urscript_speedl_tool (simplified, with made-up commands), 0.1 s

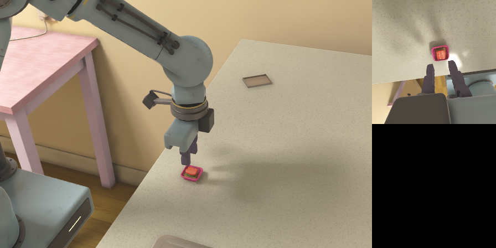R -17 576 713, 0 100 0, -36 0 -93, 26. Base. Camera 634, -3 59 81, 100 5 0

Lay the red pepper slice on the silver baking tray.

speedl(in_tool([0.003, 0.007, 0.015, 0.00, 0.00, 0.00]), a=5)
rq_move(162)
set_base([0.000, 0.000, 0.00])
